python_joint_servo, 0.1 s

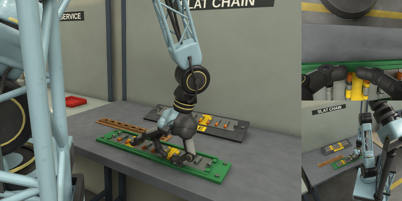R joints 64 25 -7 132 24 32 -138, 257 -393 22, 12 17 -98, 68 70 20, 12, tips 0 -19 157, 30 123 158, 0 17 160, -30 124 157. Torso joints 504. Camera -375 -205 394, 95 -19 -26, -19 -98 2
arm.servo_j([1.110, 0.433, -0.119, 2.307, 0.425, 0.563, -2.406])
arm.gripper.move(0.012)
arm.move_thumb(0.000, -0.019, 0.157)
arm.move_index(0.030, 0.123, 0.158)
arm.move_middle(0.000, 0.017, 0.160)
arm.move_ring(-0.030, 0.124, 0.157)
torso.move(0.504)

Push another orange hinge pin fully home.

arm.servo_j([1.104, 0.421, -0.112, 2.330, 0.429, 0.551, -2.401])
arm.move_thumb(0.000, -0.019, 0.158)
arm.move_index(0.030, 0.124, 0.157)
arm.move_middle(0.000, 0.016, 0.160)
